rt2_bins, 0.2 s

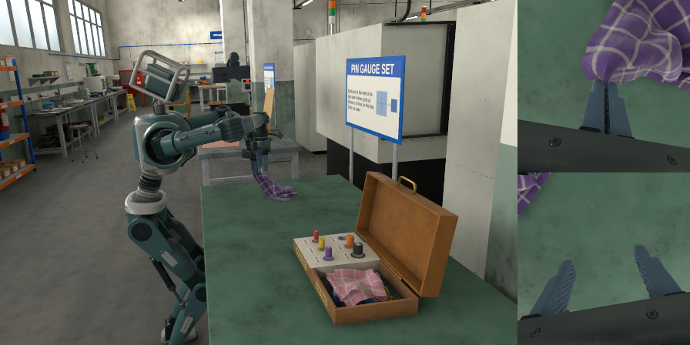R 448 -129 200, 0 0 -100, 15 -99 0, 66. L 446 93 118, 4 0 -100, 72 -69 3, 2. Base. Camera 185 -1831 634, 14 96 -26, 99 -15 -5

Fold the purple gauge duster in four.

0 125 136 128 128 128 131 102 110 135 123 131 132 104 253 128 128 128
